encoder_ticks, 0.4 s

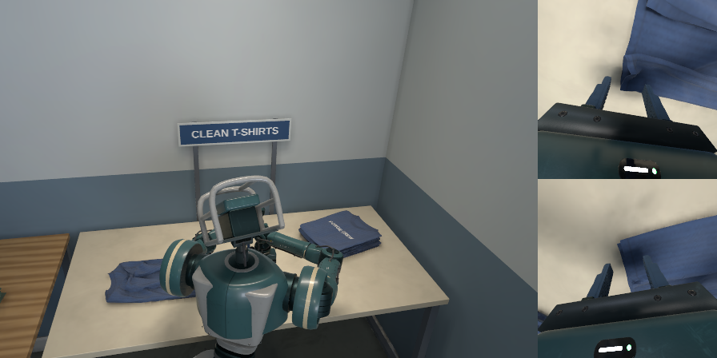R joints 74 4 -86 82 -107 90 -130, 437 55 861, 0 0 -100, -45 89 0, 53. L joints 64 11 -50 53 47 -96 57, 609 139 862, 5 1 -100, -46 89 -1, 56. Torso joints 384. Base. Camera -897 -332 2045, 85 24 -46, 29 -96 3
2886,2098,1069,2977,835,3072,569,53,2777,2172,1475,2654,2580,950,2698,56,384,0,0,2048

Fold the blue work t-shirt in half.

2866,2087,1051,2949,818,3045,558,53,2759,2167,1470,2637,2572,972,2691,56,384,0,0,2048
